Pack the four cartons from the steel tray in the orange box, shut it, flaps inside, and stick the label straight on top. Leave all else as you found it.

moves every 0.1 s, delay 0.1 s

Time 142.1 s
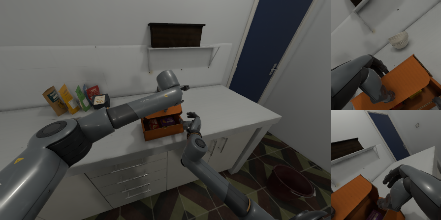C533 R532599374454528584584483551042t517517624i526576624m506576624r487540567e589622260 L501584383498600508529508405047t516488624i526424625m506424624r487459562e442554295 E483534

hold
Lt500493500i500503500
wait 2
R499501501 Li500503499r500499499
hold
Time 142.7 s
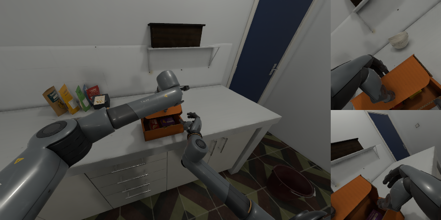C533 R532599374454528584584482551042t517517624i526576624m506576624r487540567e588622260 L501584383498600508529508405047t516488624i526425625m506425624r487459562e442554294 E483534

hold
R500500501
hold
R501500501 L499503501i500502500
R514498504 L498506497505499502500r500500501
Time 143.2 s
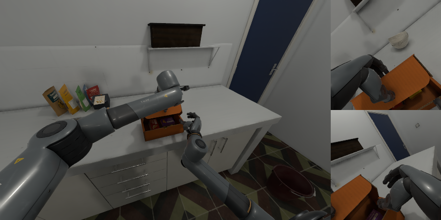C533 R532599374454528584584483551042t517517624i526576624m506576624r487540567e588622260 L501584383498600508529508405047t516488624i526425624m506425624r487459561e442554294 E483534

R530496508 L498511491512499504500
R537494510500498499500e525486493 L497515488515500505500r500501502
R537492511500497496500e528482494 L496516487516500506500
R536489511502495491500e530478495 L498516488516500505500i500503500
